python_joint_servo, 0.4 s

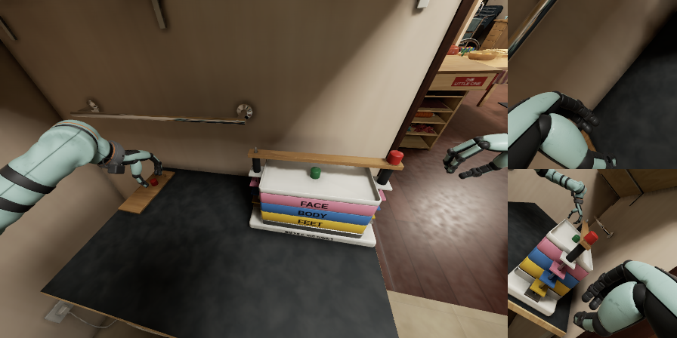R joints 73 64 -24 59 155 -109 -29, 623 -316 197, 5 34 -94, 21 91 35, 14, tips 13 26 105, 18 53 105, 3 53 105. L joints 29 80 5 105 99 -87 43, 546 425 139, 0 -1 -100, -100 9 0, 38, tips 13 -14 105, 18 -64 105, 3 -65 106. Torso joints 131. Base. Head 14 24. Camera 234 22 485, 73 22 -64, 23 -97 -7
right.servo_j([1.281, 1.120, -0.417, 1.021, 2.713, -1.905, -0.514])
right.gripper.move(0.014)
right.move_thumb(0.013, 0.026, 0.105)
right.move_index(0.018, 0.053, 0.105)
right.move_middle(0.003, 0.053, 0.105)
left.servo_j([0.515, 1.399, 0.090, 1.830, 1.729, -1.525, 0.759])
left.gripper.move(0.038)
left.move_thumb(0.013, -0.014, 0.105)
left.move_index(0.018, -0.064, 0.105)
left.move_middle(0.003, -0.065, 0.106)
torso.move(0.131)
base.move(0.000, 0.000, 0.000)
head.move(0.242, 0.420)

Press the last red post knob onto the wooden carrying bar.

right.servo_j([1.281, 1.119, -0.417, 1.020, 2.712, -1.906, -0.515])
left.servo_j([0.469, 1.321, 0.117, 1.624, 1.650, -1.441, 0.542])
left.move_thumb(0.013, -0.013, 0.104)
left.move_middle(0.003, -0.064, 0.105)
head.move(0.240, 0.422)
